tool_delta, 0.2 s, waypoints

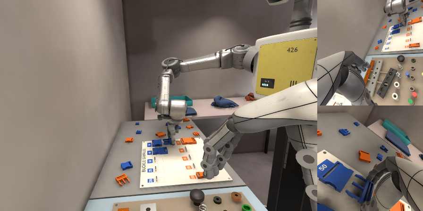R 57 394 831, -2 100 0, -5 0 100, 51, tips 13 15 134, 26 82 135, 7 82 135, -11 46 60. L 134 158 194, 0 100 0, 74 0 -67, 104, tips 9 10 133, 25 -112 135, 6 -113 135, -11 -113 131. Base. Camera 1224, -1 23 97, 100 4 0

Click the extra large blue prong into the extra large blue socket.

R504500505500500500485t504548485i498475493m498476492r500499501 B500500500
